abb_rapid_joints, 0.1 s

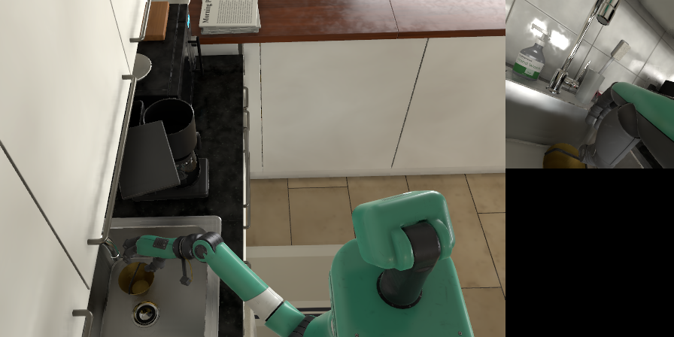R joints -47 12 93 35 -48 -32, 445 582 937, 7 49 -87, 29 82 48, 41, tips 21 28 153, 30 89 155, 6 88 155. Camera -334 210 2366, 62 1 -78, -1 -100 -3
MoveAbsJ [-47.3,11.8,93.5,35.3,-47.6,-32.4], vmax, fine, tool0;
g_MoveTo 40.6;
Set_thumb [21.1,27.6,152.8];
Set_index [30.1,88.8,154.7];
Set_middle [6.0,88.5,154.6];

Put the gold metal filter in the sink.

MoveAbsJ [-46.7,7.7,103.1,33.1,-48.4,-29.3], vmax, fine, tool0;
g_MoveTo 50.1;
Set_thumb [21.1,21.6,153.8];
Set_index [30.1,93.8,154.7];
Set_middle [6.0,94.5,154.6];
